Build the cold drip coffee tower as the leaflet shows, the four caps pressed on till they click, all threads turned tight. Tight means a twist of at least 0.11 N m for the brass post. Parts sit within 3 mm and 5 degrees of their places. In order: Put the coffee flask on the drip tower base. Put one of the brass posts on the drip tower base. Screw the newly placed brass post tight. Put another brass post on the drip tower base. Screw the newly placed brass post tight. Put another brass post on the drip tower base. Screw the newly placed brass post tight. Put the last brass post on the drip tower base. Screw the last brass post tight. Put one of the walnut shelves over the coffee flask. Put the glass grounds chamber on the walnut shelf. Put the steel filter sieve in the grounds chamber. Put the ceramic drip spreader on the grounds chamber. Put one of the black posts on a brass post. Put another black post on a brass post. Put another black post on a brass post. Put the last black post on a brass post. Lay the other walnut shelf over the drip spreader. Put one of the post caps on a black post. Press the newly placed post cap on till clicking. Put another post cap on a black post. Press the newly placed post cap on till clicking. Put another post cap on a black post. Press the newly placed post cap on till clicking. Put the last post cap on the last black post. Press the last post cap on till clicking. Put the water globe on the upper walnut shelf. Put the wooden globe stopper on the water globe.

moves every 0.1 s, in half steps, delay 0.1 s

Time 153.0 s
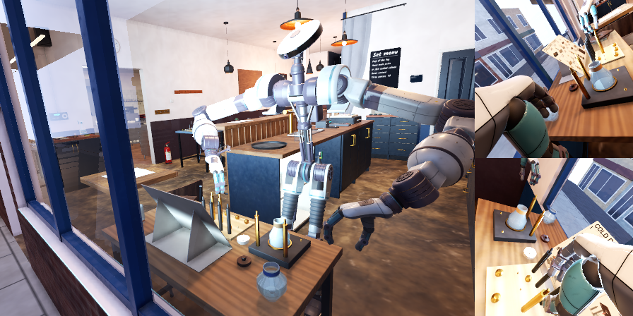C513 R471606547501600495515495401036t521530653i534586654m509587654e442521682 L576613423474597505594526480068t521486653i534398655m509398654e698527473

R498518499
R496538499t500502500i500499500m500499500
R499548498t500505500i500495500m500496500
R501546498m500496500
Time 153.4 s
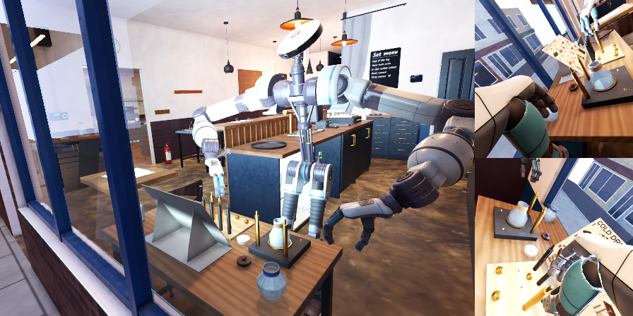C513 R471611547501600495515495401034t521531653i534585654m509586654e442523682 L576613423475597505594526480068t521486653i534398655m509398654e698527473

R500540500t500501500i499500500m500499500
R500534500t501507498i499498499m500497499
R500520500t500499500i499500500m500501500
R500506500t500504499i500497500m500498500
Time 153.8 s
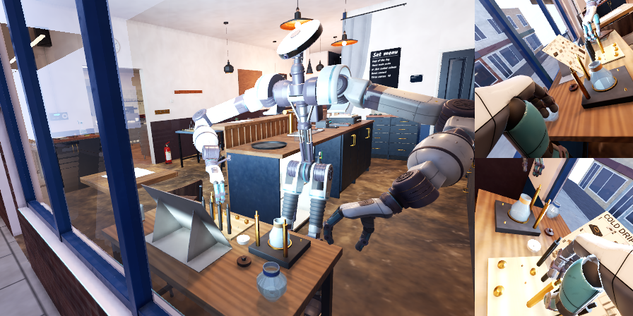C513 R471620547501600496514496401025t522537652i533582654m509582654e442527680 L576613423475597505594526480068t521486653i534398655m509398654e698527473

Rt500508498i500495499m500496499
Rt500499500i501500500m500500501
Rt500500501i501499500m500498500
Ri500498501m500497501
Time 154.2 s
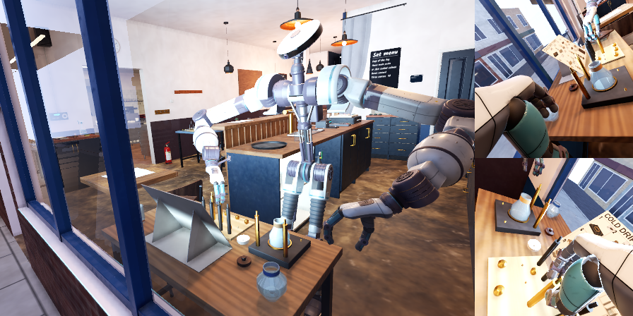C513 R471620547501600495514495401020t522539652i534579654m509581654e442528680 L576613423475597505594526480068t521486653i534398655m509398654e698527473

Rt500501501m500495500
Rt500503500i500496500m500496500
Rt500504500i500495500m500495500
Rt500504500i500495500m500495500
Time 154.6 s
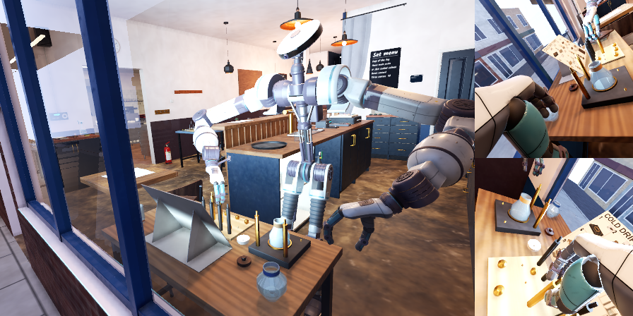C513 R471620547501600495514495401015t522540653i534576654m509576654e442528680 L576613423475597505594526480068t521486653i534398655m509398654e698527473

Rt500504500i500495500m500495500
Rt500499500i500499500m500495500
Ri500501500m500495500
Rt500505499i499497499m500499499
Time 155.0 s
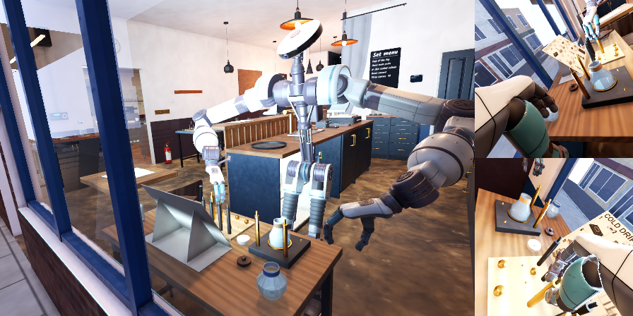C513 R471620547501600495514495401010t521541653i534572655m509570655e442528680 L576613423475597505594526480068t521486653i534398655m509398654e698527473

Rt501513497i499494498m500498498
hold
Rt501512497i499494498m500496498
Ri499493498
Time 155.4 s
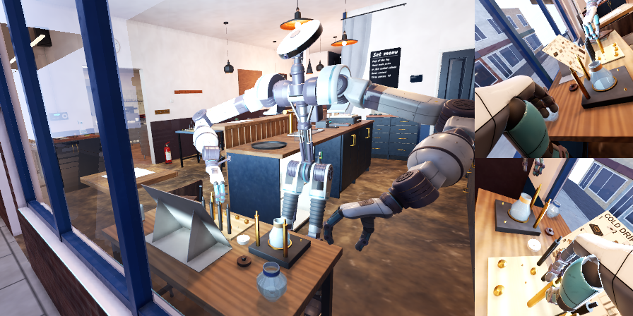C513 R471620547501600495514495401007t521544653i534572655m509570654e442528680 L576613423475597505594526480068t521486653i534398655m509398654e698527473

Rt502512497i499492498m499495498
Rt502513496
hold
Ri498491497
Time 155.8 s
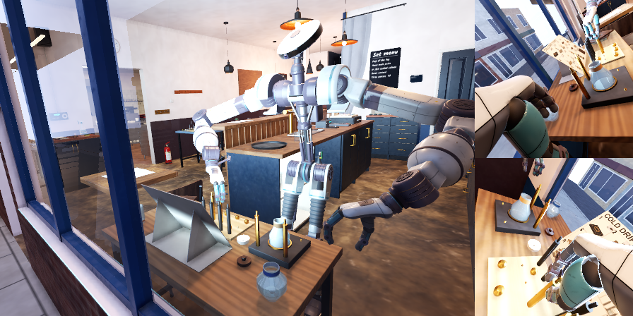C513 R471620547501600495514495401005t521544653i535572655m508569654e442528680 L576613423475597505594526480068t521486653i534398655m509398654e698527473

Rt502513496m500496498
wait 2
R500486500t502514495i497490496
R501470498m500495498
R508462494500488500500t502516495
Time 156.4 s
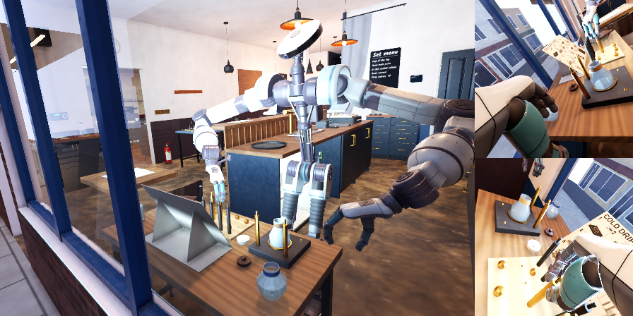C513 R471618547501600495514495401005t521544653i534572655m508569654e442527680 L576613423475597505594526480068t521486653i534398655m509398654e698527473

R518464488500472500500t503516495
R528468483500456500500i498489497
R534474476501446498500i498489496e478490450
R537476473502442499500
